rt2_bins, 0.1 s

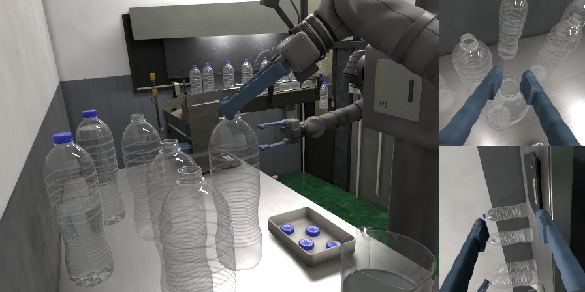R 374 -385 76, 99 16 0, 0 0 -100, 70. L 667 265 335, 77 -25 -58, -31 -95 0, 26. Camera 811 816 437, -20 -94 -29, -97 23 -8

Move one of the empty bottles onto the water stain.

0 128 128 128 128 128 128 111 124 141 127 128 128 128 205
